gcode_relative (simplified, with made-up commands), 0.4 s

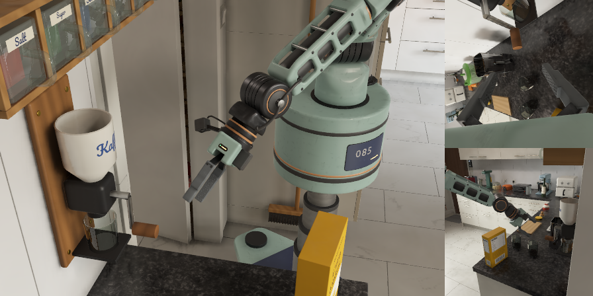R 347 -666 1199, 3 -70 -71, -57 57 -59, 80. Camera 1054 -1035 1786, -73 44 -52, 52 85 -1

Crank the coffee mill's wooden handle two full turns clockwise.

M2
